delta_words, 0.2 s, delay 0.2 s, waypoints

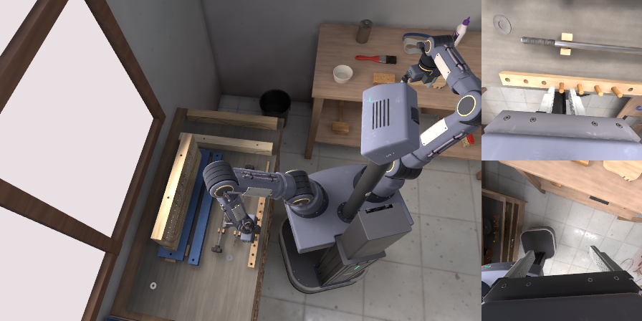R 601 1117 861, 0 100 0, 98 0 20, 110. L -70 1456 363, 21 98 -4, 19 0 98, 28. Base. Camera 1517, -8 89 45, 100 9 0

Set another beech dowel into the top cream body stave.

R right 0 L right 1 down 11 tipaway 0 close 28 B500500499
